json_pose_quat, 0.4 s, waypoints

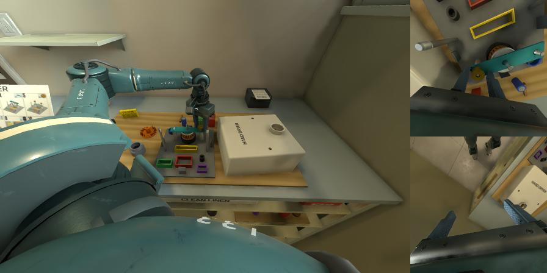R 391 -142 434, 0 0 -100, 0 100 0, 110. L 435 390 99, 1 0 -100, -11 99 0, 38. Base. Head 42 43. Camera 91 55 484, 54 49 -68, 67 -74 0
{"right": {"position": [0.391, -0.142, 0.434], "rotation": [0.000, 0.000, 1.000, 0.001], "gripper": 0.110}, "left": {"position": [0.435, 0.390, 0.099], "rotation": [0.005, -0.056, 0.998, 0.001], "gripper": 0.038}, "base": [0.000, 0.000, 0.000], "head": [0.731, 0.750]}

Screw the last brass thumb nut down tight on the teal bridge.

{"right": {"position": [0.392, -0.142, 0.434]}, "left": {"position": [0.435, 0.390, 0.140], "rotation": [0.006, -0.055, 0.998, 0.002]}, "head": [0.730, 0.749]}
